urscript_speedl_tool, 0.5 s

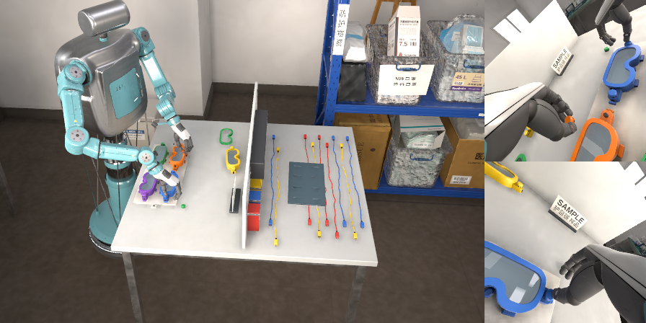R -307 1431 1665, -7 100 2, 95 7 -31, 30, tips 15 24 125, 21 69 126, 4 70 125. L -274 1390 1944, 0 100 0, -83 0 55, 12, tips 15 -32 124, 21 -59 125, 4 -59 125. Base. Camera 1483, 0 60 80, 100 -1 0

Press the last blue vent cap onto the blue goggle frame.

speedl(in_tool([0.000, 0.003, 0.031, 0.00, 0.00, 0.00]), a=5) # right
rq_move(176) # right
set_thumb([0.001, 0.001, -0.002]) # right
set_index([0.000, 0.000, 0.000]) # right
set_middle([0.000, 0.000, 0.000]) # right
speedl(in_tool([0.000, 0.000, 0.000, 0.00, 0.00, 0.00]), a=5) # left
rq_move(255) # left
set_thumb([0.000, 0.000, 0.000]) # left
set_index([0.000, 0.000, 0.000]) # left
set_middle([0.000, 0.000, 0.000]) # left
set_base([0.000, 0.000, 0.000])
